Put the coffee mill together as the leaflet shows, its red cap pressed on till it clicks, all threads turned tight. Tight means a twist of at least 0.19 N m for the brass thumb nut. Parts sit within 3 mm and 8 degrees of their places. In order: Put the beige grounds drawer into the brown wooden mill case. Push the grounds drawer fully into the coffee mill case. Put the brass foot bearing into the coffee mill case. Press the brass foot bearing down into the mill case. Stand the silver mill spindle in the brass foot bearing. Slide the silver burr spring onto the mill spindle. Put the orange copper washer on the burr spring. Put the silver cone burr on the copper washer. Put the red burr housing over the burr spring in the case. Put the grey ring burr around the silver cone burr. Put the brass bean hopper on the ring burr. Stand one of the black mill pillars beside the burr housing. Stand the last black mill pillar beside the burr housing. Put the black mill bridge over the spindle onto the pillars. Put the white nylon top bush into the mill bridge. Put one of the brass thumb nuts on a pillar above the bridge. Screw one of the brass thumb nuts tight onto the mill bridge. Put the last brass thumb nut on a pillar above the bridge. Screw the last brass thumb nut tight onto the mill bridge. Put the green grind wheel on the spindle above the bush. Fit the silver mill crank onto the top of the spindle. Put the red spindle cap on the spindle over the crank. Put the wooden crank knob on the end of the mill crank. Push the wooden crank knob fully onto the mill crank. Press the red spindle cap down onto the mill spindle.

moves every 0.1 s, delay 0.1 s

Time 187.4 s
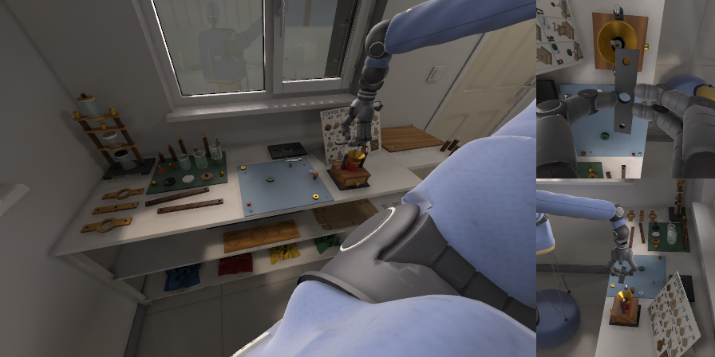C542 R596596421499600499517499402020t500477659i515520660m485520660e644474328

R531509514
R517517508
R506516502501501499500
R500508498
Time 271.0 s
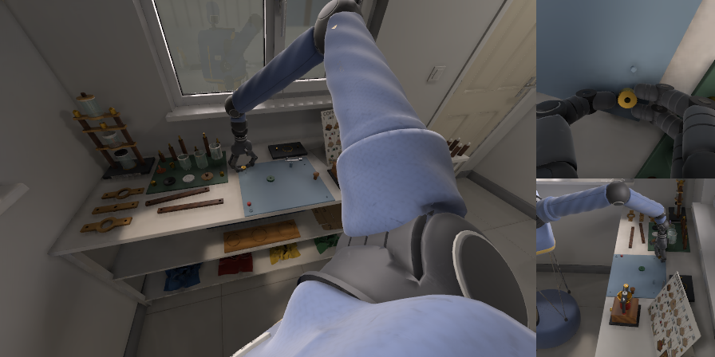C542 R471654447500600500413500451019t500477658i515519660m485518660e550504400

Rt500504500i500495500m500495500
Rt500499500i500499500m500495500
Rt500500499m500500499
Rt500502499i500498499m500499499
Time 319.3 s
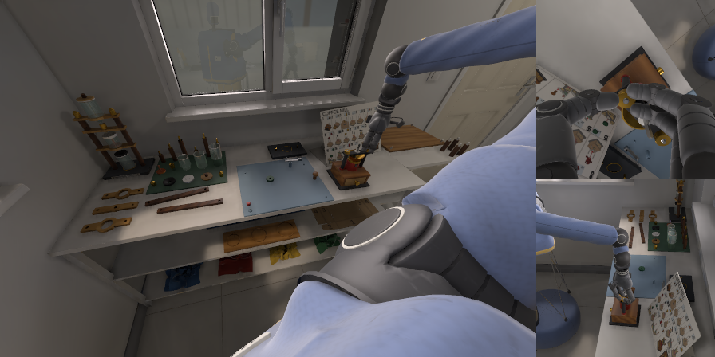C542 R622613429500600500446500416012t500480658i515511659m485518662e654491331

hold
Rt500517491i500489493m500478485
hold
R500498499500500500500
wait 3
Rt500516491i500490493m500479487
R499499499t500508496i500495497m500489494
R498499499t500499500i500501500m500499500
Rt500498500i500502500m500502500
Rt500497500i500503500m500503500
Rt500496500i500505500m500505500
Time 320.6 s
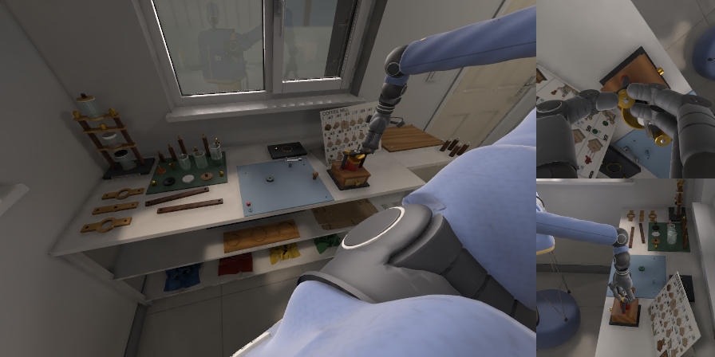C542 R622613429500600500446500416014t500479658i515512659m485519662e654491331

R499499499t500492500i500514500m500508499
Rt500486502i500521501m500514499
Rt500490501i500518501
Ri500510501m500507499
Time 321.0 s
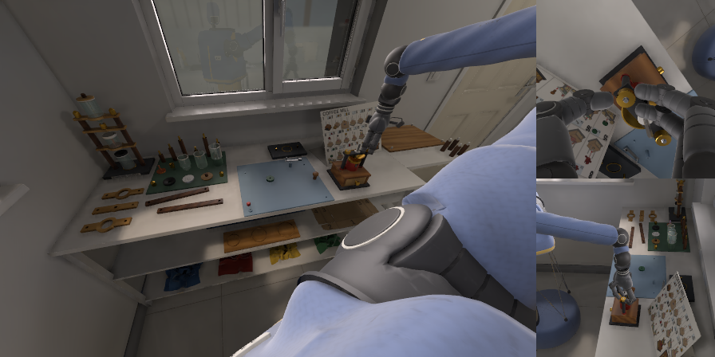C542 R622613429500600499446500416039t500467659i515528659m485530661e654491331

hold
hold
hold
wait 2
R499491499
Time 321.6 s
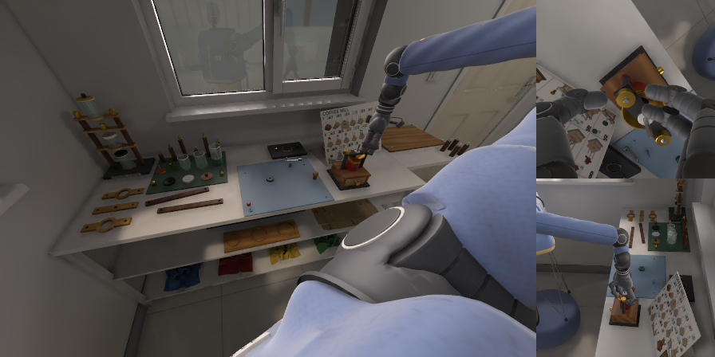C542 R622613429500600499446500416047t500464659i515534660m485534660e654491331

R499479499
R496466498
R490457498500498500500
R476467498500496500500e484478503
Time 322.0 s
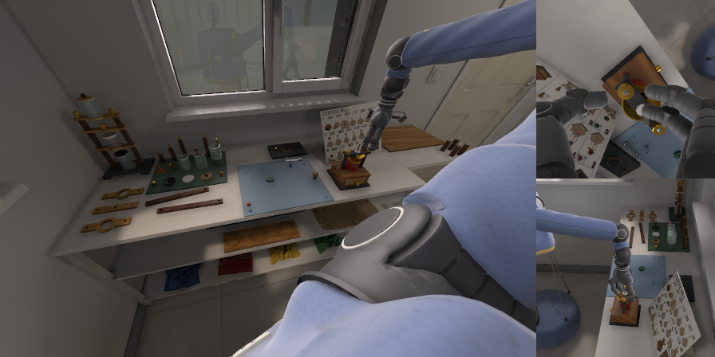C542 R620603429500600500446500416047t500464659i515534660m485534660e651485328

R459493497500494500500e481484513
R448512496500492500500e487499521
R446519496500491501500e493512525
R449519497500491501500
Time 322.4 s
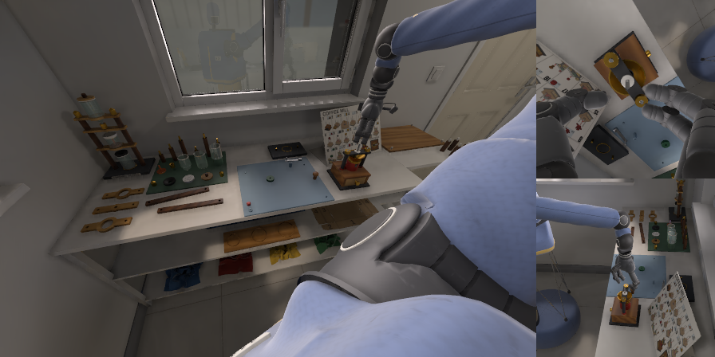C542 R603601429501600500455500411047t500464659i515534660m485534660e646482335

R448519496500491501500
R447518495500490501500
R447518495500490501500
R447519495500489501500
